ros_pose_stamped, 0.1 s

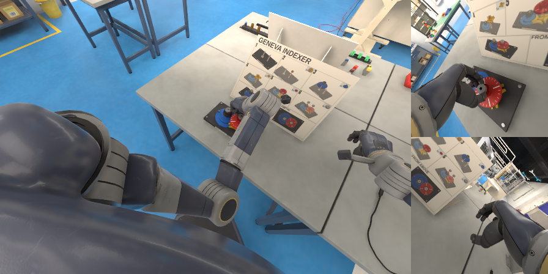R 550 -328 136, 34 -9 -94, 94 2 34, 43, tips 15 18 124, 24 76 125, 6 76 125, -10 40 66, -22 39 60. L 549 72 92, -1 0 -100, -77 -64 1, 20, tips 15 -30 124, 24 -65 125, 6 -64 124, -10 -40 59, -21 -39 54. Camera 93 26 660, 45 22 -86, 43 -90 0
right_pose: {position: {x: 0.5496, y: -0.3281, z: 0.1364}, orientation: {x: 0.695, y: 0.697, z: 0.091, w: 0.154}}
right_gripper: {position: 0.0434}
right_thumb: {thumb_x: 0.0154, thumb_y: 0.0178, thumb_z: 0.1240}
right_index: {index_x: 0.0236, index_y: 0.0763, index_z: 0.1248}
right_middle: {middle_x: 0.0060, middle_y: 0.0760, middle_z: 0.1248}
right_ring: {ring_x: -0.0103, ring_y: 0.0403, ring_z: 0.0664}
right_little: {little_x: -0.0216, little_y: 0.0387, little_z: 0.0599}
left_pose: {position: {x: 0.5495, y: 0.0721, z: 0.0924}, orientation: {x: 0.906, y: -0.424, z: -0.002, w: 0.003}}
left_gripper: {position: 0.0196}
left_thumb: {thumb_x: 0.0150, thumb_y: -0.0297, thumb_z: 0.1238}
left_index: {index_x: 0.0242, index_y: -0.0646, index_z: 0.1248}
left_middle: {middle_x: 0.0063, middle_y: -0.0640, middle_z: 0.1245}
left_ring: {ring_x: -0.0095, ring_y: -0.0401, ring_z: 0.0592}
left_little: {little_x: -0.0211, little_y: -0.0394, little_z: 0.0536}

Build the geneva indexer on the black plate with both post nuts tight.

right_pose: {position: {x: 0.5499, y: -0.3279, z: 0.1361}, orientation: {x: 0.695, y: 0.697, z: 0.091, w: 0.154}}
right_gripper: {position: 0.0433}
right_thumb: {thumb_x: 0.0155, thumb_y: 0.0185, thumb_z: 0.1240}
right_index: {index_x: 0.0235, index_y: 0.0756, index_z: 0.1248}
right_middle: {middle_x: 0.0059, middle_y: 0.0760, middle_z: 0.1248}
right_ring: {ring_x: -0.0104, ring_y: 0.0404, ring_z: 0.0664}
right_little: {little_x: -0.0214, little_y: 0.0386, little_z: 0.0599}
left_pose: {position: {x: 0.5500, y: 0.0721, z: 0.0929}, orientation: {x: 0.787, y: -0.616, z: -0.003, w: 0.002}}
left_gripper: {position: 0.0047}
left_thumb: {thumb_x: 0.0160, thumb_y: -0.0457, thumb_z: 0.1188}
left_index: {index_x: 0.0222, index_y: -0.0576, index_z: 0.1228}
left_middle: {middle_x: 0.0063, middle_y: -0.0580, middle_z: 0.1225}
left_ring: {ring_x: -0.0095, ring_y: -0.0411, ring_z: 0.0572}
left_little: {little_x: -0.0210, little_y: -0.0403, little_z: 0.0524}
